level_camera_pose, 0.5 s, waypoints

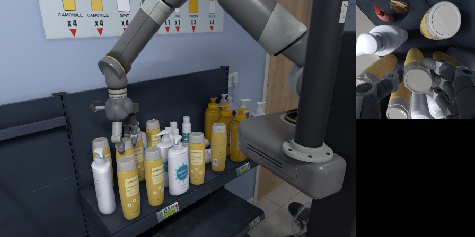R -207 381 825, 0 100 1, 6 -1 100, 48, tips 0 -32 175, 30 23 176, 0 39 179, -30 26 176. Base. Camera 601, -1 33 94, 100 3 0
R448595456500600501506499600048t500500500i500500500m500500500r500500500 B500500500

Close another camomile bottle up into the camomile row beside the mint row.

R451593456500600501506499600033t500527490i500494498m500472493r500490497
